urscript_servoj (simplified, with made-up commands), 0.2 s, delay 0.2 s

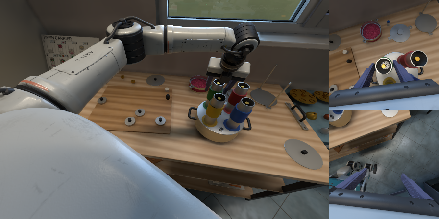R joints 18 108 8 132 -59 98 -138, 270 -349 305, 0 0 -100, 0 -100 0, 128. L joints 93 19 -92 74 -108 84 74, 628 117 194, 35 12 -93, 31 -95 0, 68. Torso joints 370. Base. Head 36 49. Camera 134 46 556, 53 39 -75, 59 -81 0
right: servoj([0.3151, 1.8840, 0.1457, 2.2971, -1.0310, 1.7040, -2.4046])
right: rq_move(0)
left: servoj([1.6299, 0.3250, -1.6013, 1.2903, -1.8815, 1.4714, 1.2977])
left: rq_move(120)
set_torso([0.370])
set_base([0.000, 0.000, 0.0000])
set_head([0.6296, 0.8494])

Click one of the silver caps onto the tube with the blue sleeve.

right: servoj([0.3113, 1.8858, 0.1481, 2.2975, -1.0305, 1.7016, -2.4042])
left: servoj([1.7295, 0.3241, -1.5459, 1.2709, -1.8128, 1.5728, 1.2493])
set_base([0.000, 0.000, -0.0003])
set_head([0.6286, 0.8493])
